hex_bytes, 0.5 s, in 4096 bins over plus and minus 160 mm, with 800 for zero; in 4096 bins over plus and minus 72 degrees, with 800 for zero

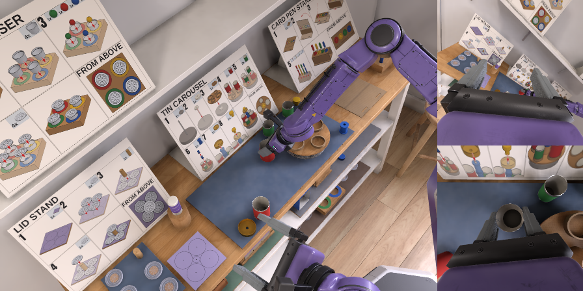R 8 1105 827, -47 82 31, 54 0 84, 51. L -36 695 296, -72 26 65, 51 -44 74, 94. Camera 1173, -12 79 61, 99 15 0

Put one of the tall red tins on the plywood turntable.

7B26805027648048E5903800800800800800800000
